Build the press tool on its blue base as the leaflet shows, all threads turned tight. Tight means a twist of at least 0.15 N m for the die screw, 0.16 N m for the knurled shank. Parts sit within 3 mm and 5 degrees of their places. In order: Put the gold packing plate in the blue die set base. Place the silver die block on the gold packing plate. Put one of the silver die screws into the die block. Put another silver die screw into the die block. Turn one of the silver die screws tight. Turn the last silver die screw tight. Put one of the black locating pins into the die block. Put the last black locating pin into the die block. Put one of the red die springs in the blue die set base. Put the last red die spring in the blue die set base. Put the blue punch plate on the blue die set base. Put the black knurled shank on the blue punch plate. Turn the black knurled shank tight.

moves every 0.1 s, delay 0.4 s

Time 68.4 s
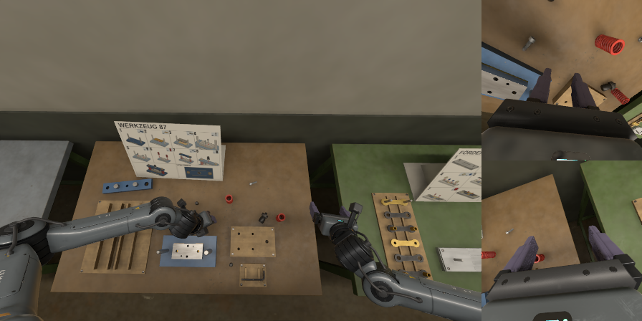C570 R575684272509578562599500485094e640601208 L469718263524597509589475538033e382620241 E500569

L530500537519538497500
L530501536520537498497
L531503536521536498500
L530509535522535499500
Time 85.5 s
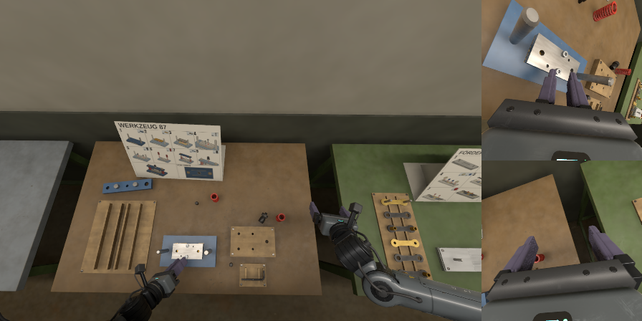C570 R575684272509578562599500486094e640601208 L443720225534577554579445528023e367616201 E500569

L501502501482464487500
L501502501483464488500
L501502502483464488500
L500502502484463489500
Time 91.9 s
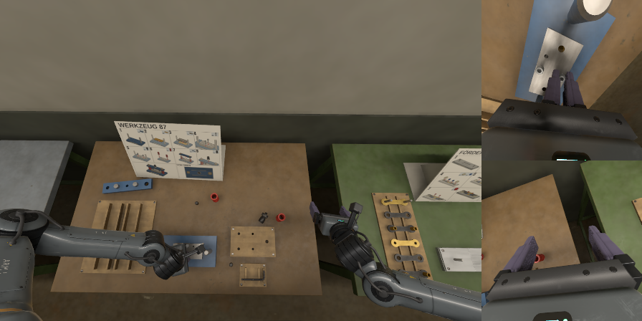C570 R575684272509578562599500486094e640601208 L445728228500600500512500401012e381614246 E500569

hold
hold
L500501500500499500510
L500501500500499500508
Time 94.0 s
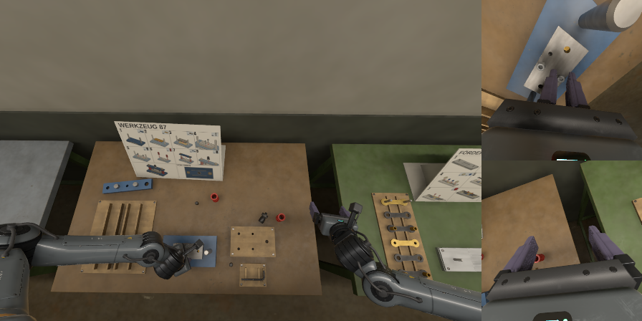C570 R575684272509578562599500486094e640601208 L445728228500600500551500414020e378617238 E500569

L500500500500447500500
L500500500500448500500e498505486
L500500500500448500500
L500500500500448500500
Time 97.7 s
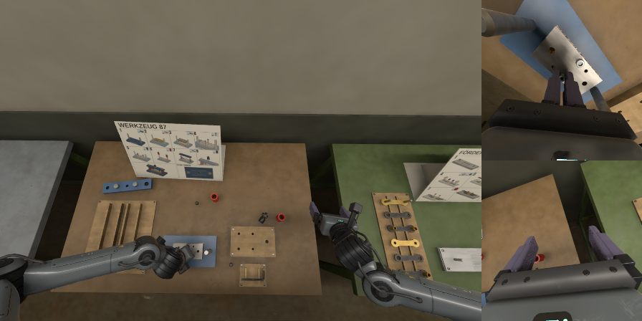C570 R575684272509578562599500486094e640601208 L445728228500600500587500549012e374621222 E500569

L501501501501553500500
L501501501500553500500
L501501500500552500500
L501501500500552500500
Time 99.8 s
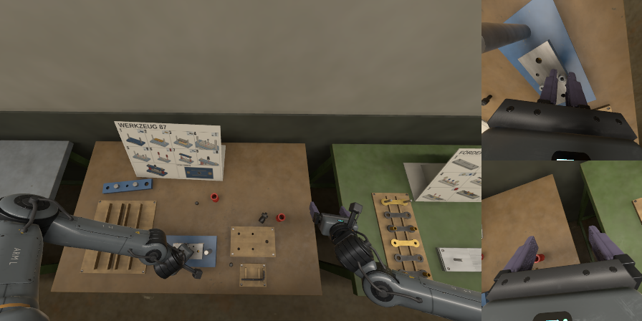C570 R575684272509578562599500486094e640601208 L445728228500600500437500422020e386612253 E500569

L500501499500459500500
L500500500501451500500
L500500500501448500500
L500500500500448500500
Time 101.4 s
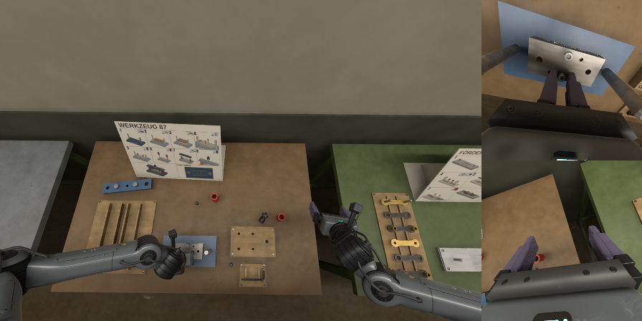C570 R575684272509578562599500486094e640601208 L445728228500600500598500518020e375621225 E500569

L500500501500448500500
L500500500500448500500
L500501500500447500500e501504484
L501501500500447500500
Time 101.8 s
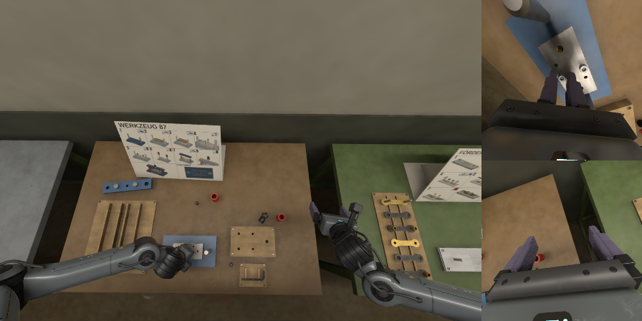C570 R575684272509578562599500486094e640601208 L445728228500600500555500584020e374623217 E500569

L500500501501448500500
L500500499500449500500
L500500499500455500500
L500500501500465500480
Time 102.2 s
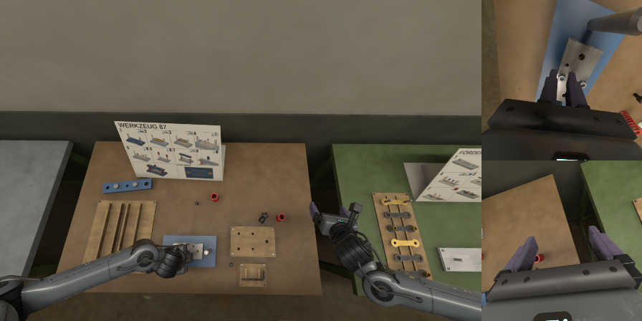C570 R575684272509578562599500486094e640601208 L445728228500600500478500597020e375625209 E500569

L500500500500480500500
L500500500
hold
hold
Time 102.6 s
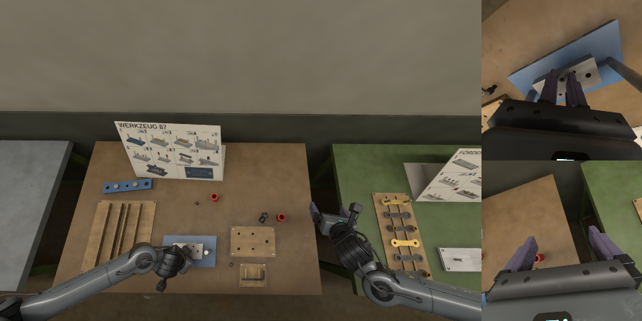C570 R575684272509578562599500486094e640601208 L445729228500600500417500555020e376627201 E500569

hold
L501500500500503500500
L501500500500515500500
L501500500500529500500
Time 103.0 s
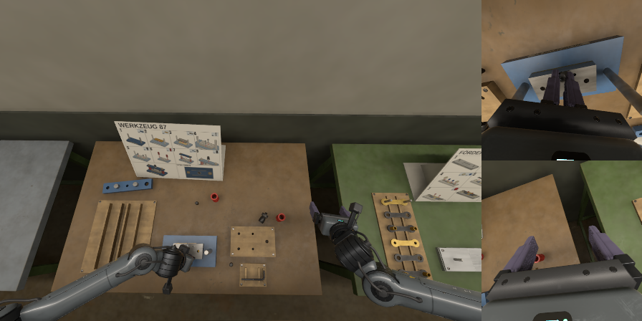C570 R575684272509578562599500486094e640601208 L445729228500600500408500540012e377628198 E500569

L501500500500541500500e495495520
L501500500500549500500
L501500500500552500500
L501500500500552500500
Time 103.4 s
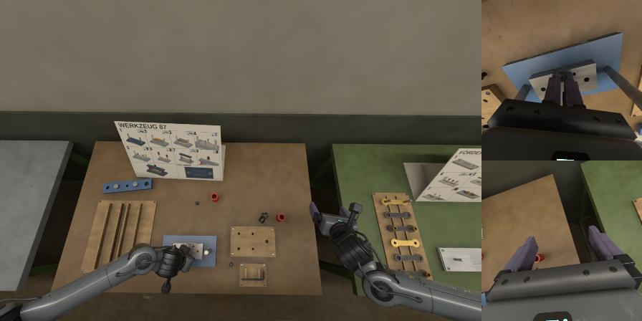C570 R575684272509578562599500486094e640601208 L445729228500600500413500549011e376628200 E500569

L501500500500552500500
L500500500500553500500
L500500500500553500500
L500500500500552500500
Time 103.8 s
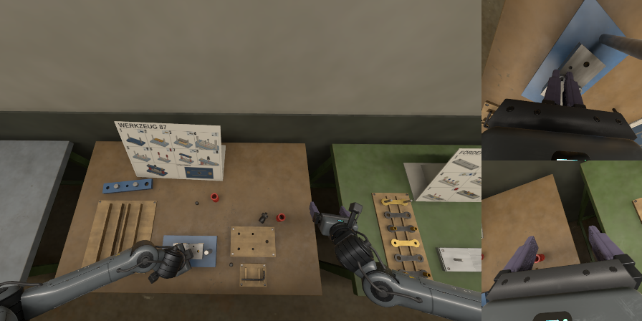C570 R575684272509578562599500486094e640601208 L445729228500600500465500594011e375626208 E500569

L500500500500552500500e501495520
L501500500500552500500
L501500500500552500500
L501500500500553500500
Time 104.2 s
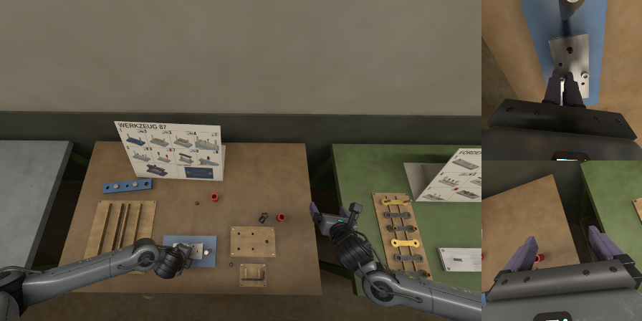C570 R575684272509578562599500486094e640601208 L445729228500600500544500590011e374623216 E500569

L501500500500553500500
L501500500500553500500
L501500500500552500500e506494521
L501500500500552500500
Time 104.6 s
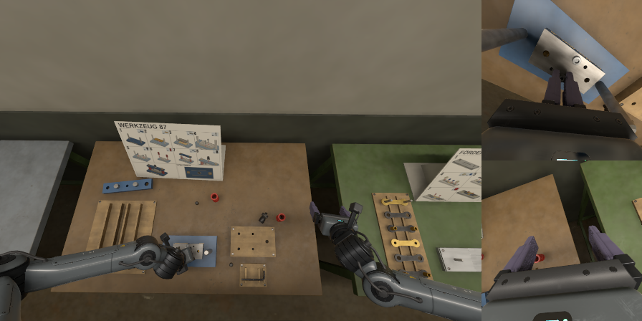C570 R575684272509578562599500486094e640601208 L445728228500600500595500531011e375621224 E500569

L501500500500553500500
L501500500500553500500
L501500500500552500500
L501500500501552500500
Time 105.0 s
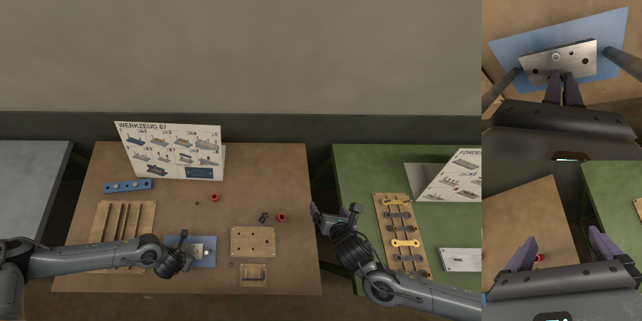C570 R575684272509578562599500485094e640601208 L445728228500600500588500452011e376618232 E500569

L501500500501552500500
L501500500500551500500
L501500500500545500500
L501500500500536500500
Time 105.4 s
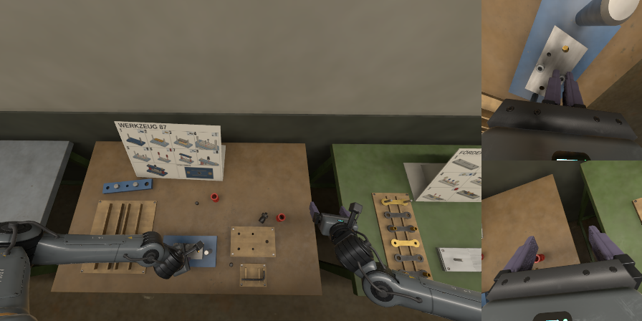C570 R575684272509578562599500486094e640601208 L444729228500600500526500403011e379616241 E500569

L501500500500520500500
hold
hold
L501500500500500500510
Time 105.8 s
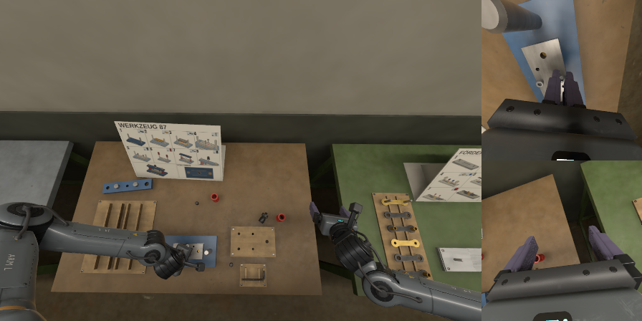C570 R575684272509578562599500486094e640601208 L445729228500600500452500412011e384613250 E500569

L501500500500500500509
hold
hold
L500500499500497500500
L499500500500485500500
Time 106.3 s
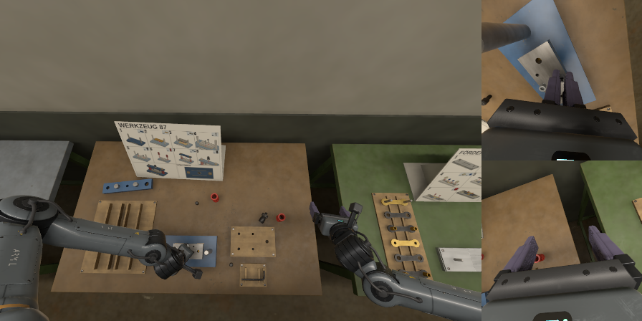C570 R575684272509578562599500486094e640601208 L445729228500600500437500422011e385612252 E500569

L499500500500471500500
L500500500500459500500
L500500500500451500500
L500500500500448500500
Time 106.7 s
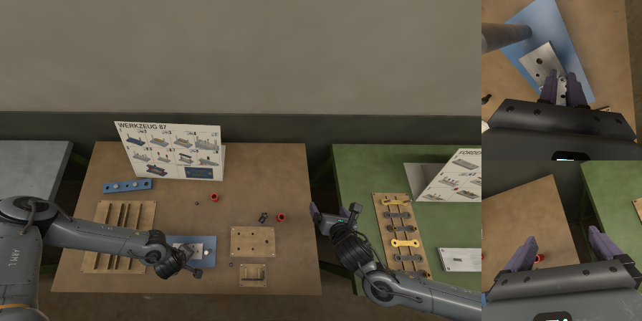C570 R575684272509578562599500486094e640601208 L445729228500600500441500419020e385612252 E500569

L500500500500448500500e492506482
L500500500500448500500
L500500501500448500500
L499500500500447500500
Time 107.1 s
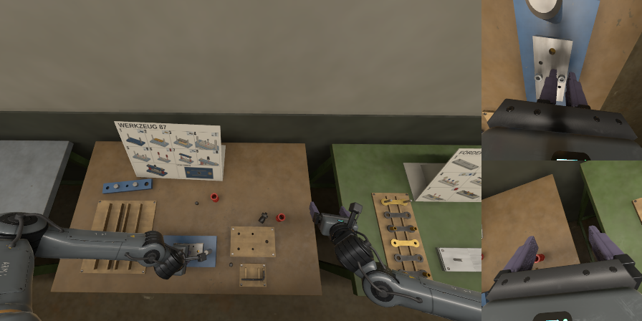C570 R575684272509578562599500486094e640601208 L445729228500600500503500400020e381615244 E500569

L500500500500447500500
L500500500500448500500
L500500500500448500500
L500500500500448500500
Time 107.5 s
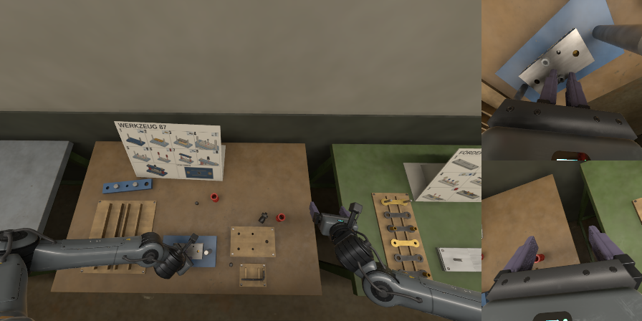C570 R575684272509578562599500486094e640601208 L445729228500600500574500433020e377618236 E500569

L500500500500447500500
L500500500500447500500
L500501500500448500500
L500501500500448500500e500505486
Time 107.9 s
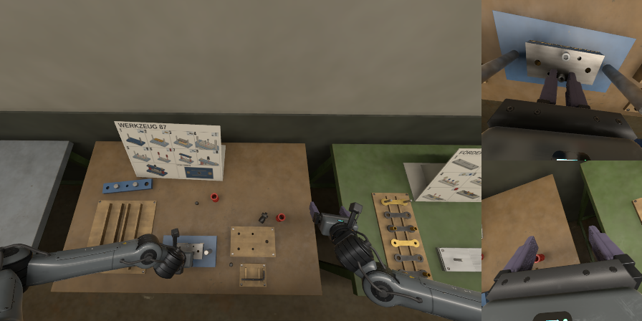C570 R575684272509578562599500486094e640601208 L445729228500600500600500507020e375620227 E500569

L500500500500448500500
L501499500500448500500
L501500499500447500500
L501500500500447500500
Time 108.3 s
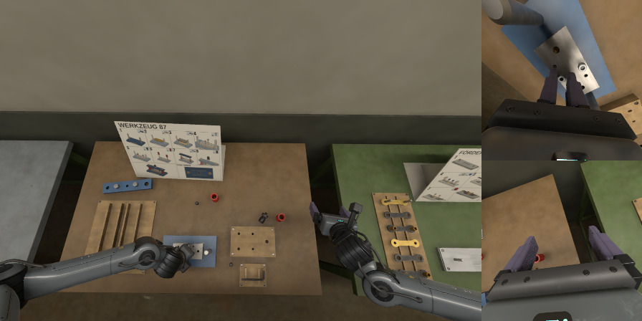C570 R575684272509578562599500486094e640601208 L445729228500600500563500577020e374623219 E500569

L500500500500447500500
L500500501500448500500
L500500500500449500500e503504483
L500500500500455500500
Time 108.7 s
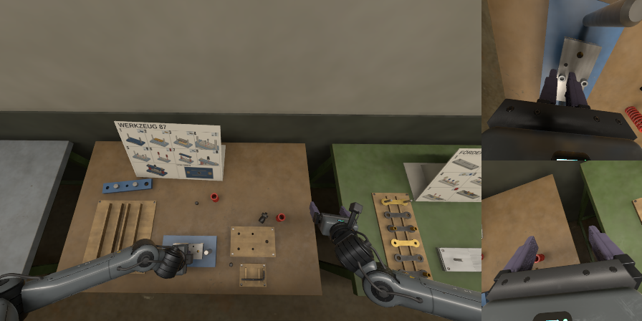C570 R575684272509578562599500486094e640601208 L445729228500600500487500599020e374625211 E500569

L500500500500465500480
L500500500500480500500
hold
hold
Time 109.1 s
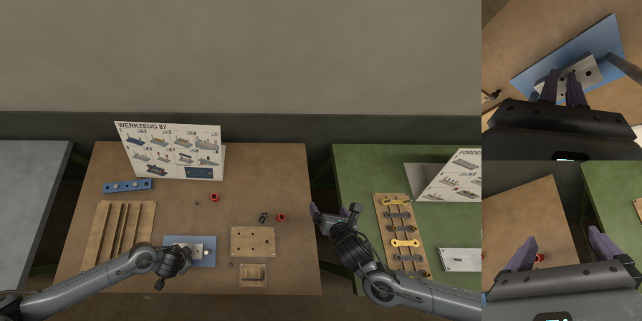C570 R575684272509578562599500486094e640601208 L445729228500600500421500561020e375627203 E500569

hold
hold
L501500500500503500500
L501500500500515500500
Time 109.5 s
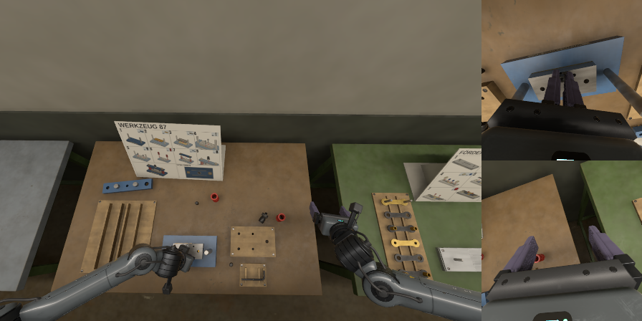C570 R575684272509578562599500486094e640601208 L445729228500600500408500539011e376628199 E500569

L501500500500529500500
L501500500500541500500
L501500500500549500500
L501500500500552500500
L501500500500553500500
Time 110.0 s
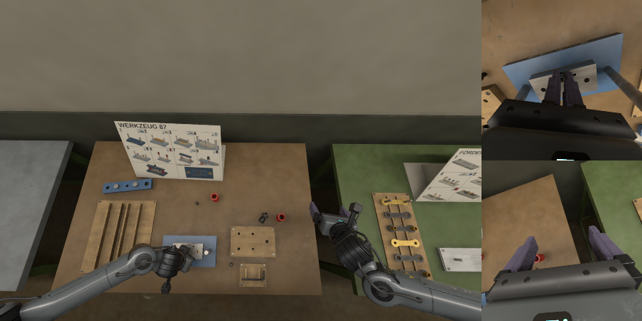C570 R575684272509578562599500486094e640601208 L445729228500600500413500549011e376628200 E500569

L501500500500553500500e498494522
L501500500500553500500
L501500500500553500500
L501500500500552500500
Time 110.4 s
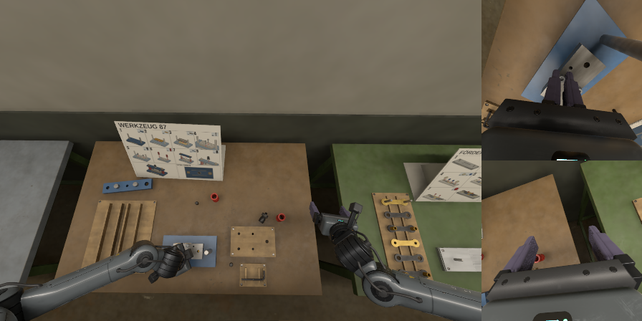C570 R575684272509578562599500486094e640601208 L445729228500600500465500594011e375626208 E500569

L501500500500552500500
L501500500500553500500
L501500500500553500500
L501500500500552500500
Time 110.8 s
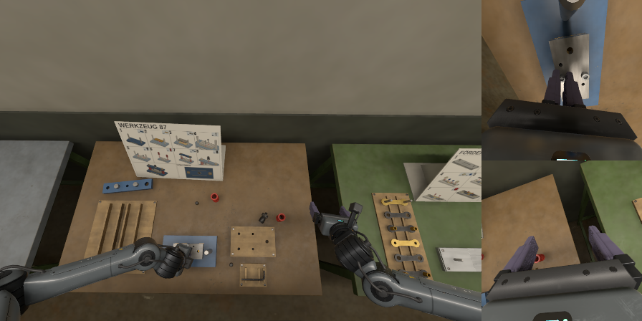C570 R575684272509578562599500486094e640601208 L445729228500600500544500590011e374624216 E500569

L501500500500552500500e503494521
L501500500500553500500
L501500500500553500500
L501500500500552500500
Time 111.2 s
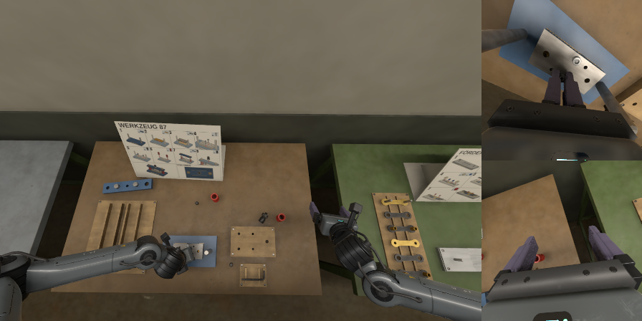C570 R575684272509578562599500486094e640601208 L445729228500600500595500530011e375621224 E500569

L501500500500552500500
L501500500500553500500
L501500500500553500500
L501500500500552500500
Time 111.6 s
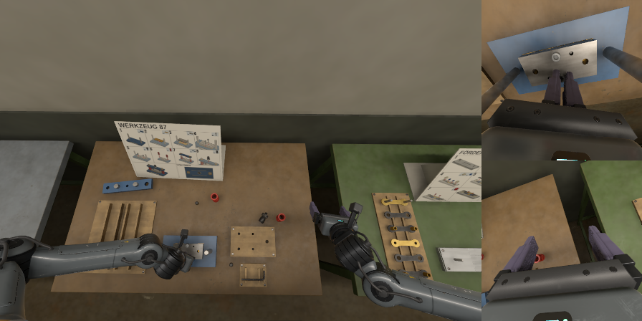C570 R575684272509578562599500486094e640601208 L445729228500600500588500452011e376619232 E500569

L501500500500552500500e513493525
L501500500500551500500
L501500500500545500500
L501500500500536500500
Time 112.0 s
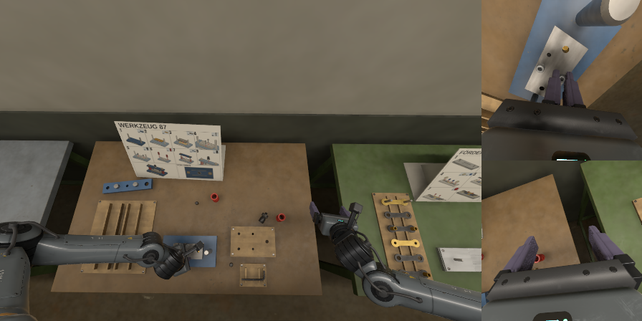C570 R575684272509578562599500486094e640601208 L445729228500600500516500401011e380615243 E500569

L501500500500520500500
hold
hold
L501500500500500500510
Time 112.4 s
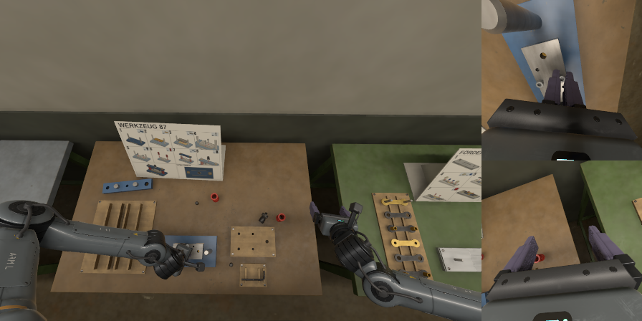C570 R575684272509578562599500486094e640601208 L445729228500600500452500412011e384613251 E500569

L501500500500500500509
hold
hold
hold
L499500500
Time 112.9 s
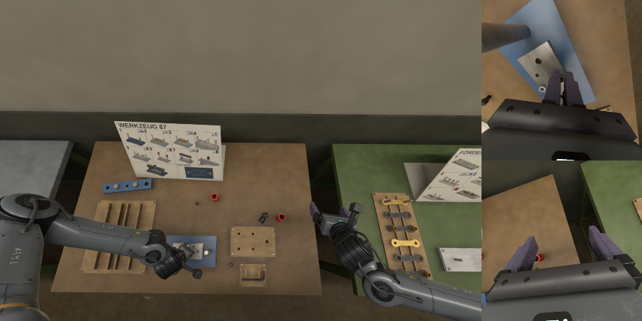C570 R575684272509578562599500486094e640601208 L445729228500600500437500422011e386612253 E500569

L499500500500497500500
L500500500500485500500
L500500500500471500500
L500500499500459500500
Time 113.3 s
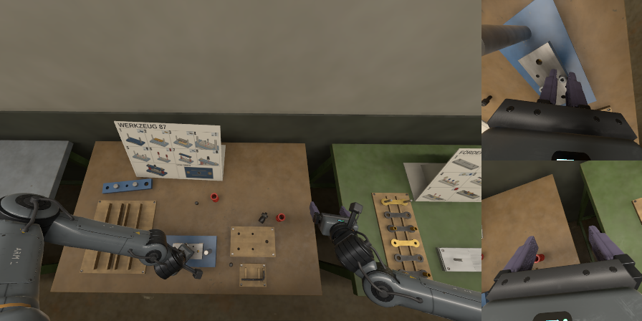C570 R575684272509578562599500486094e640601208 L445729228500600500437500422020e386612253 E500569

L499500500500452500500
L499500500500449500500
L500501500500447500500
L500501500500447500500
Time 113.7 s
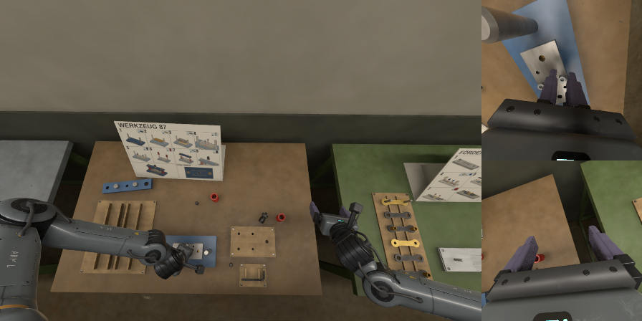C570 R575684272509578562599500486094e640601208 L445729228500600500457500410020e384613250 E500569

L500500500500448500500
L500500500500448500500
L500500500500448500500
L500500500500447500500
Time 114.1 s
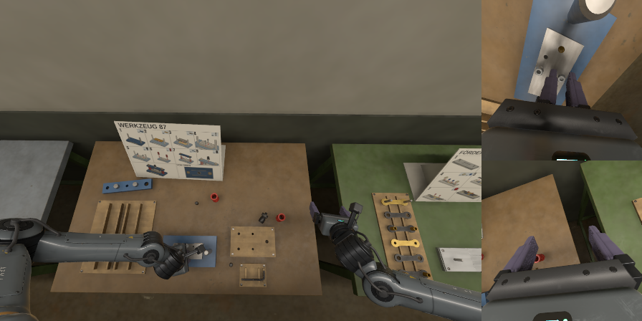C570 R575684272509578562599500486094e640601208 L445729228500600500533500405020e379616240 E500569

L500500500500447500500
L500500500500448500500
L500500500500448500500
L500500500500447500500e499504486
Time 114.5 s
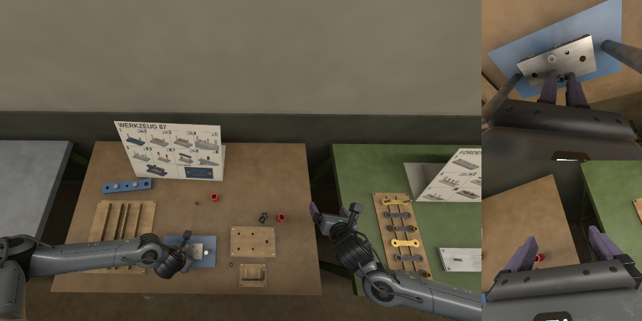C570 R575684272509578562599500486094e640601208 L445729228500600500591500458020e376619231 E500569

L500500500500448500500
L501500501500448500500
L500500500500447500500
L500500500500447500500
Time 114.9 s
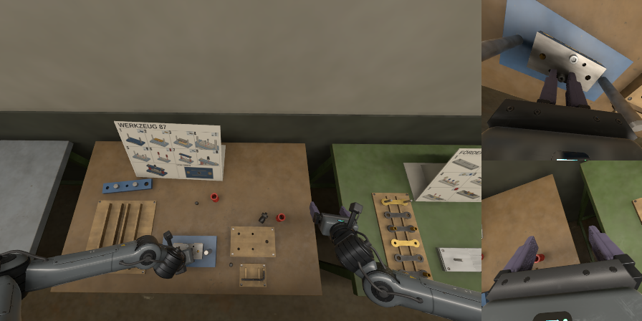C570 R575684272509578562599500486094e640601208 L445729228500600500593500537020e374621223 E500569

L500500500500448500500
L501500500500448500500
L501500500500448500500
L500500500500448500500
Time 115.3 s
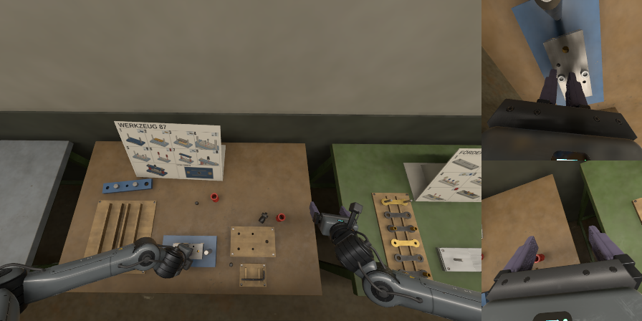C570 R575684272509578562599500486094e640601208 L445729228500600500537500593020e374623215 E500569

L499500500500449500500e503504483
L500500500500455500500
L501500501500465500480
L500500500500480500500
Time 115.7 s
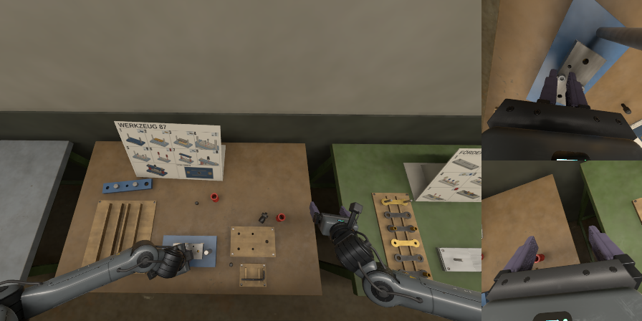C570 R575684272509578562599500486094e640601208 L445729228500600500459500591020e375626207 E500569

hold
hold
L501500500500500500500
hold
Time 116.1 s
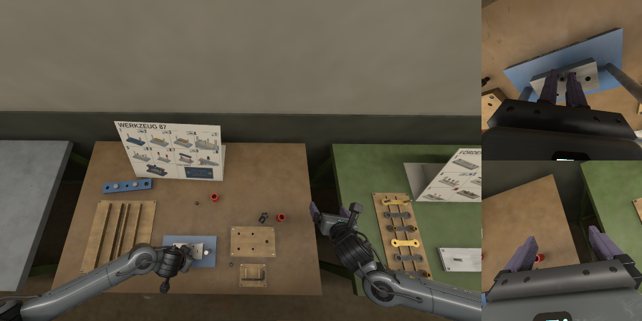C570 R575684272509578562599500486094e640601208 L445729228500600500411500545020e377628199 E500569

L500500500500503500500
L500500500500516500500
L501500500500531500500
L501500500500543500500
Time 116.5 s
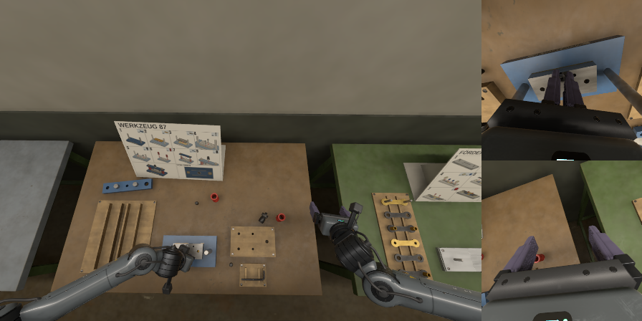C570 R575684272509578562599500486094e640601208 L445729228500600500408500540012e377628199 E500569

L501500500500551500500
L500500500500555500500
L500500500500556500500e498494523
L500500500500556500500
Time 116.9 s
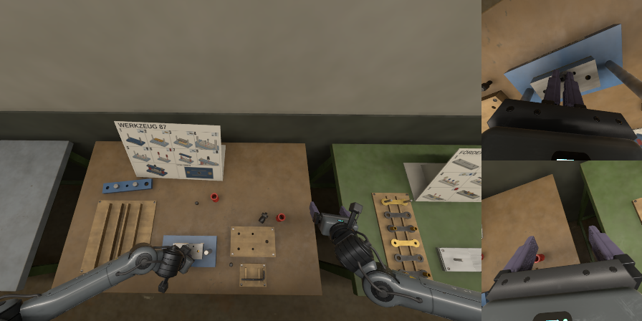C570 R575684272509578562599500486094e640601208 L445729228500600500421500561012e376627202 E500569

L500500500500556500500
L500500500500556500500
L500500500500556500500
L500500500500556500500e501494521
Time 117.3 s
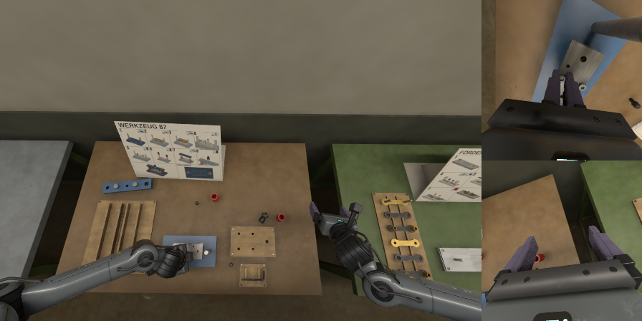C570 R575684272509578562599500486094e640601208 L445729228500600500491500600012e375625211 E500569

L501500501500555500500
L501500501500555500500
L501500501500556500500
L501500501500556500500
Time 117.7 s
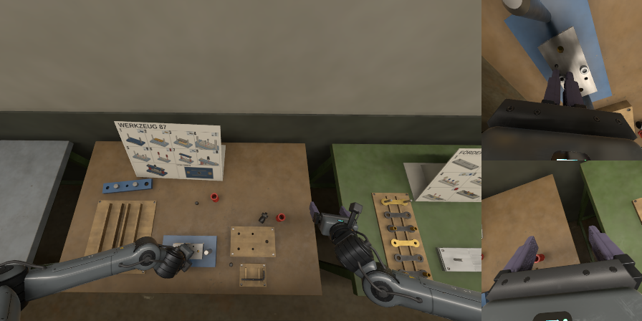C570 R575684272509578562599500486094e640601208 L445729228500600500570500572012e374623219 E500569

L501500501500556500500
L501500501500556500500e506493522
L501500500500555500500
L501500500500553500500
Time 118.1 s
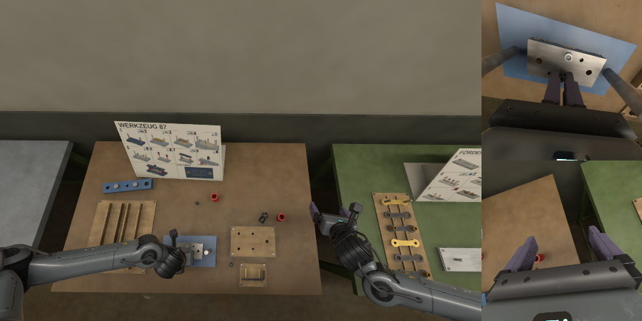C570 R575684272509578562599500486094e640601208 L445729228500600500600500494012e375620228 E500569

L501500500500550500500
L501500500500546500500
L501500500500543500500
L501500500500539500500
